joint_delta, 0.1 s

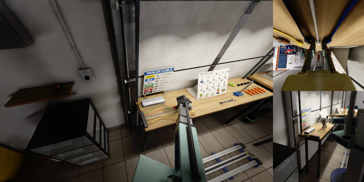R joints -1 79 48 113 -43 -57 -108, 752 -122 20, 41 -57 -71, 81 59 0, 19. Torso joints 614. Base. Camera 31 199 807, 66 25 -71, 35 -93 0

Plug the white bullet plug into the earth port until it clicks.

R500499500500500501501481 B500500500
